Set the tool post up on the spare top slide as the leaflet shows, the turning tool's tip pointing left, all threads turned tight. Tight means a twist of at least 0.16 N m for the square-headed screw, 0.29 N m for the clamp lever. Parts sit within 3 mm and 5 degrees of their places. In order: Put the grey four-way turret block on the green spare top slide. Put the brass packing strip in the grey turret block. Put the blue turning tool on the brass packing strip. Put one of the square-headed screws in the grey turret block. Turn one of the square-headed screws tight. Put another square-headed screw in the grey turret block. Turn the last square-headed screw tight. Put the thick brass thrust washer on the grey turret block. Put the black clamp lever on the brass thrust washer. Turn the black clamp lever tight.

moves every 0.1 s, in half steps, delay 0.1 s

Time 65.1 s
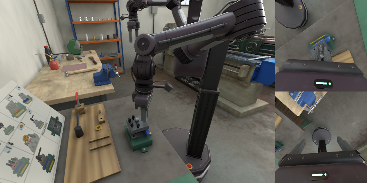C528 R493533514500600500534500594110e567469541 L505592362500600500481500402017e577501360

L502498501500482500500
hold
hold
hold
L502498501500508500500
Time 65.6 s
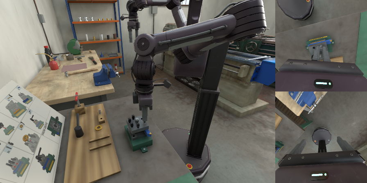C528 R493533514500600500534500594110e567469542 L505592362500600500504500400009e577503360

L502500501500538500500
L504500501499572502500
L504500501499596502500
L502500501498610499500
L504500501498616499500
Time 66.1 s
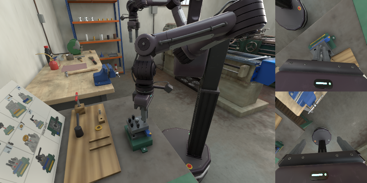C528 R493533514500600500534500594110e567469541 L505592362499600501456500410009e577500361

L504500501500616500500
L503500503500616500500
L503500503500616500500e497504497
L504500501500618500500
L504500501499618502500e495496503
